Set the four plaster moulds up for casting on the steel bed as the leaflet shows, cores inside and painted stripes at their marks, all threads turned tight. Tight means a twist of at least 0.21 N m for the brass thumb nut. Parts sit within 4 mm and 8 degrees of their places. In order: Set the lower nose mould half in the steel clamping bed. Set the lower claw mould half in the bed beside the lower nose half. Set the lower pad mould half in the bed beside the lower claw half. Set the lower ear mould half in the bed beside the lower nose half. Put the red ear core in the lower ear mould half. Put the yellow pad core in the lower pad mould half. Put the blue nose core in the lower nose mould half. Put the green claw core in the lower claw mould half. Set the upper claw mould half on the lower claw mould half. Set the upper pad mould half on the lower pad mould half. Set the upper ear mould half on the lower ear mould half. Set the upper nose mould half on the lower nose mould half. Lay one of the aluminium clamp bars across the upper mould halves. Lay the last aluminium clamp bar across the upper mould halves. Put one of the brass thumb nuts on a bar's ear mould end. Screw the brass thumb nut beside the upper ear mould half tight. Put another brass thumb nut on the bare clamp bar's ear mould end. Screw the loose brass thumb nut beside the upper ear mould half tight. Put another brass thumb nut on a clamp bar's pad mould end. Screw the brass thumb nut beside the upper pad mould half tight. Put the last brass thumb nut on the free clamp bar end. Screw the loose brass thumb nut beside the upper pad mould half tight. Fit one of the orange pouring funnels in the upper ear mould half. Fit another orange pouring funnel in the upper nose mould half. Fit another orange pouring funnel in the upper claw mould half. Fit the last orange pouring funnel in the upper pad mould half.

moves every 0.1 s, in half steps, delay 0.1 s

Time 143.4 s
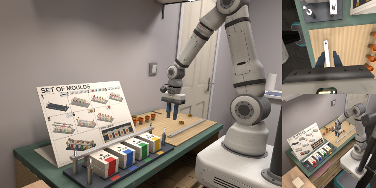C511 R547581508500600499423500564026e585450463

R594538600
R590542596
R585546590
R572546574
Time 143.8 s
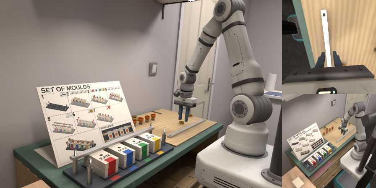C511 R566589528499600499423500564026e588454478

R553542557
R533534535
R515522517
R503510506
